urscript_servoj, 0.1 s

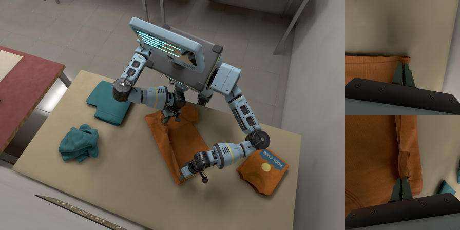R joints 129 -6 -104 121 -101 98 68, 332 15 62, 40 -24 -89, 76 -46 46, 4. L joints 90 60 -65 108 67 -62 -73, 573 272 39, 45 -27 -85, 74 -43 52, 4. Torso joints 365. Base. Camera 769 366 1239, -38 -25 -89, -51 86 -3
servoj([2.2463, -0.0966, -1.8200, 2.1194, -1.7626, 1.7139, 1.1848]) # right
rq_move(246) # right
servoj([1.5627, 1.0401, -1.1358, 1.8933, 1.1694, -1.0900, -1.2744]) # left
rq_move(246) # left
set_torso([0.365])
set_base([0.000, 0.000, 0.0000])

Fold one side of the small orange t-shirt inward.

servoj([2.2167, -0.1421, -1.8753, 2.1036, -1.8099, 1.7149, 1.2273]) # right
rq_move(248) # right
servoj([1.5283, 1.0613, -1.1326, 1.9107, 1.1433, -1.0273, -1.2671]) # left
rq_move(255) # left
set_base([0.000, 0.000, 0.0001])
